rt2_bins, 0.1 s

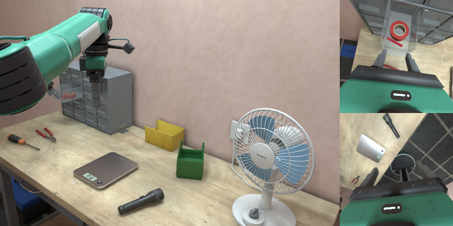R 564 49 410, 0 0 -100, 0 -100 0, 110. L 293 687 195, 43 43 -79, 71 -71 0, 56. Camera 644 -815 713, 14 91 -38, 99 -13 4

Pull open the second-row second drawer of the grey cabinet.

0 128 128 128 128 128 128 0 127 128 128 128 128 128 146
